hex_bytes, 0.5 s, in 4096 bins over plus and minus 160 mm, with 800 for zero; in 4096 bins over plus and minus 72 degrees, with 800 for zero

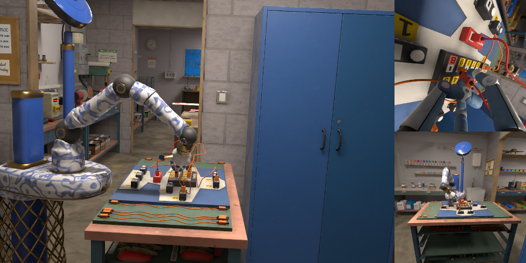R -74 446 1700, -20 74 65, 18 -62 76, 28, tips 0 28 102, 15 14 151, -14 11 151. Base. Camera 555, 1 15 99, 100 -4 0

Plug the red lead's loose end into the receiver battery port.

7D97B98527FB8007F8E82800800800800800800800800800800800800
